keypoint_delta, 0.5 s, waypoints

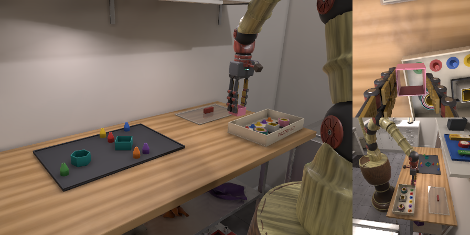R 253 325 1074, -1 100 -1, 82 1 58, 47. Base. Camera 446, 1 33 94, 100 -2 0

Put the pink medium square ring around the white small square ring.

R658529519513502502488500501
